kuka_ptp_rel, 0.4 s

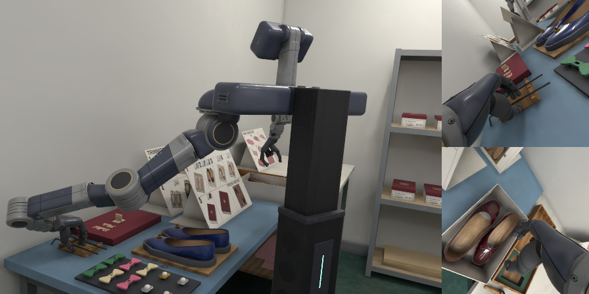R joints 48 94 -108 37 110 -65 -50, 600 -509 176, -22 -39 -89, 79 46 -40, 58, tips 15 10 124, 24 84 126, 7 83 125, -10 41 66, -22 39 59. L joints 78 60 -62 22 102 -103 -121, 357 534 25, 15 -31 -94, -45 82 -34, 16, tips 15 -31 124, 24 -63 125, 6 -63 125, -10 -40 66, -22 -39 60. Torso joints 624. Base. Camera -802 812 553, 81 -57 -16, -56 -82 6

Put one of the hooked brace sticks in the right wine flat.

R: PTP_REL {A1 -0.13, A2 -0.04, A3 -0.01, A4 -0.18, A5 0.00, A6 -0.04, A7 -0.04}
R: GRIP(58.1)
L: PTP_REL {A1 -0.40, A2 0.07, A3 0.08, A4 -0.80, A5 -0.04, A6 0.04, A7 -0.47}
L: GRIP(12.7)
L: SET_thumb({thumb_x 0.1, thumb_y -3.0, thumb_z 0.7})
L: SET_index({index_x 0.0, index_y 4.2, index_z -0.1})
L: SET_middle({middle_x 0.0, middle_y 4.1, middle_z 0.0})
